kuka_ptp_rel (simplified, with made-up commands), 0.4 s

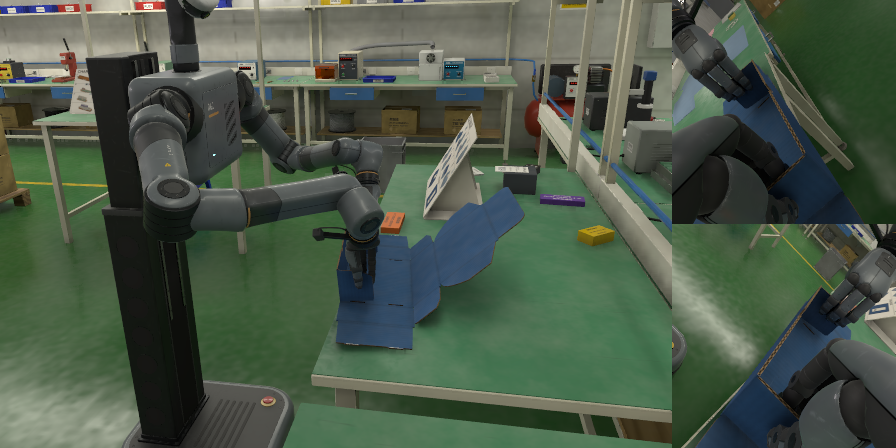R joints 31 63 -41 109 98 -67 -63, 487 -184 847, 5 -1 -100, -15 99 -1, 0, tips 16 38 122, 24 53 124, 6 51 123, -13 48 120. L joints 16 38 -32 119 62 -75 -36, 460 72 849, 5 1 -100, -8 100 0, 0, tips 16 -42 122, 24 -57 123, 6 -56 124, -13 -54 121. Torso joints 661. Base. Camera 666 -1320 1413, -18 92 -35, 98 19 -2

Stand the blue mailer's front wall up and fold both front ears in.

R: PTP_REL {A1 -12.46, A2 11.90, A3 1.40, A4 17.70, A5 -10.75, A6 16.58, A7 21.50}
R: SET_thumb({thumb_x 1.3, thumb_y -0.4, thumb_z -0.4})
R: SET_index({index_x 0.7, index_y 0.9, index_z 0.4})
L: PTP_REL {A1 -8.29, A2 2.91, A3 1.61, A4 7.80, A5 -4.48, A6 2.57, A7 4.55}
SET_torso({t1 1.4})
